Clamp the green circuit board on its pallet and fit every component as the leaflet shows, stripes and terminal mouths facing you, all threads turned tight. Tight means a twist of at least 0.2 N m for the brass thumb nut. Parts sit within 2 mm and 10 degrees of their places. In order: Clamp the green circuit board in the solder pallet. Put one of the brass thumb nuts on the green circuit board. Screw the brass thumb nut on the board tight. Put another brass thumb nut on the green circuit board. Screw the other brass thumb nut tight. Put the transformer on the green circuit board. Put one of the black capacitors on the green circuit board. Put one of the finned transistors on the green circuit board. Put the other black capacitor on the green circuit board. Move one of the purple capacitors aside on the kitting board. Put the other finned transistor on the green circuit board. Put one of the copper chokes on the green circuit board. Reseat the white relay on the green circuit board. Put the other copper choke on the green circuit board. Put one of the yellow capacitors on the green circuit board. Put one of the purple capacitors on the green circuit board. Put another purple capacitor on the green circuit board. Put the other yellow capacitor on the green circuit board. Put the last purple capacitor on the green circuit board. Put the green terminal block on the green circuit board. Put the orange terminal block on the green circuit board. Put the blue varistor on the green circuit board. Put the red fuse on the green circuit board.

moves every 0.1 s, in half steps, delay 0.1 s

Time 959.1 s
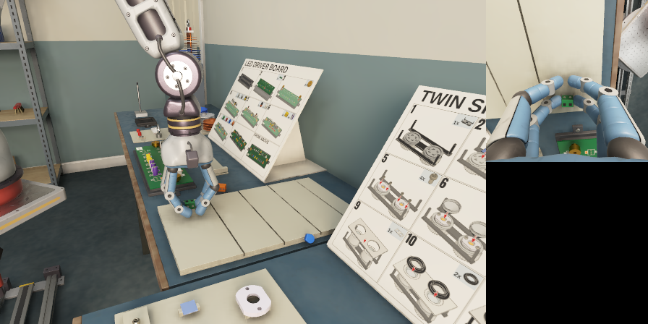C522 R477574388501600497405500469002t518489645i518507644m482516646r482485646e428430390

hold
Rt500499501i500501501m500491497r500509497
R502486499t500495502i500506503m500496499r500504499
R504462501502498499500t500496502i500506502
R510454499506492500500t500501500i500500499m500491497r500510497
R518466499516480504500t500506498i500492496m500485494r500515494
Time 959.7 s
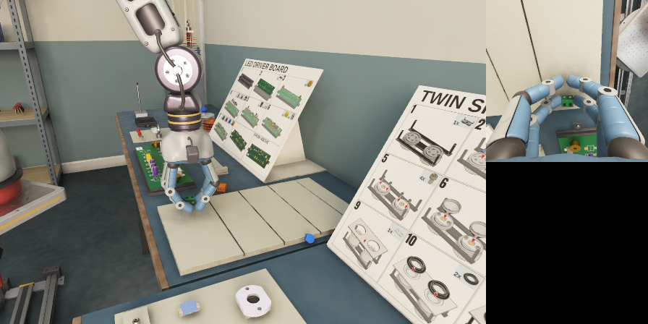C522 R478569389501600498405501468005t518488645i518509645m482516647r482484647e424427390

R526482497523470506500
R528490496530466504500
R529498498535466500500t500499500i500500501m500490496r500510496
R529500498540466495500t500496502i500506503m500496499r500504499
R527504499542466488500t500496501
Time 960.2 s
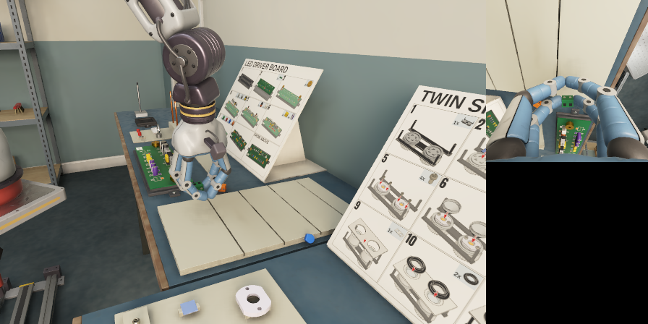C522 R485565389496597522417509445000t518490644i518505643m482516646r482485646e429431381

R524504497543468482500t500501500i500500499m500491497r500509497
R524504497543470475500t500506497i500492496m500485494r500515494
R522504498545472467500
R520504498543476461500i500495498
R518504497541480455500t500499500i500500501m500490496r500510496
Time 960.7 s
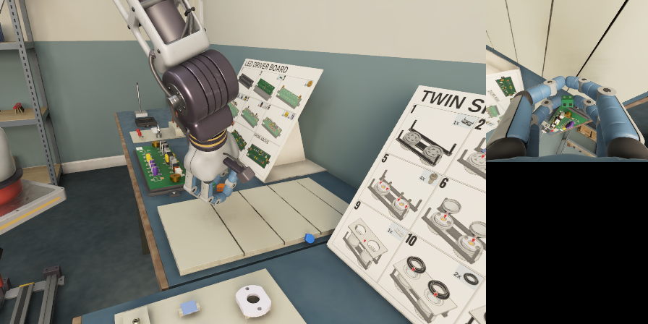C522 R491566390503583555437544436000t518492644i518504642m482516646r482485646e435437371

R516502498538486450500t500495502i500506503m500496499r500504499
R516500498532492445500
R514498498526496438500t500501500i500500499m500491497r500509497
R512498499521500436500t500506498i500492496m500485494r500515494
R512498499513506436500t500506497
